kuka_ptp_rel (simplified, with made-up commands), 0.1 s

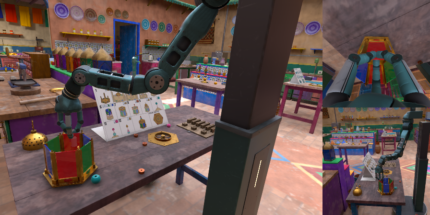R joints -51 24 74 -8 -61 -163, 396 387 128, -6 2 -100, -80 -59 4, 1, tips 0 -7 152, 6 3 152, -10 6 153. Torso joints 799. Base. Camera -350 598 466, 70 -65 -29, -66 -75 6

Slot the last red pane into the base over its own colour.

PTP_REL {A1 -0.03, A2 0.00, A3 -0.27, A4 -0.04, A5 0.24, A6 0.07}
GRIP(0.0)
